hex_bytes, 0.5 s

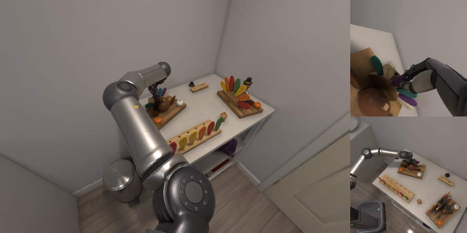R -118 456 646, 12 98 16, -81 0 59, 2, tips 13 30 104, 20 45 105, 5 45 105, -9 36 47. Base. Head -78 45. Camera 1454, 0 71 71, 100 0 0

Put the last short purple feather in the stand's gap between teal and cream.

800800800800800800C697FD77681380C89280F80389F8128007F3834800800800800800
